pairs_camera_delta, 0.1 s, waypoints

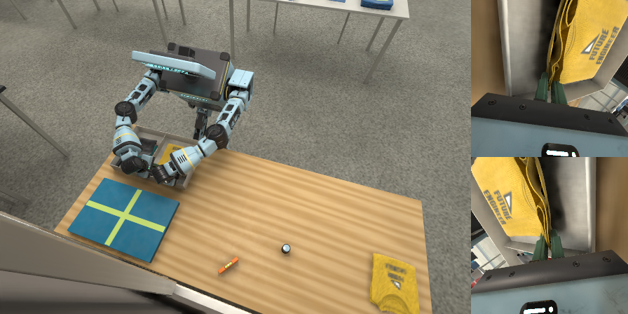R -434 53 1277, 21 7 97, -26 96 -1, 8. L -298 90 1254, 17 5 98, 27 -96 1, 8. Base. Camera 1136, -2 -54 -84

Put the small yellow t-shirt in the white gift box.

R: position x=+0 y=+2 z=+1 rotation rx=-0.2 ry=+0.0 rz=+0.1 grip=+1 | L: position x=-1 y=+0 z=+0 rotation rx=-0.3 ry=-0.1 rz=+0.1 grip=+1 | base forward=+0 left=+0 turn_left=+0.0
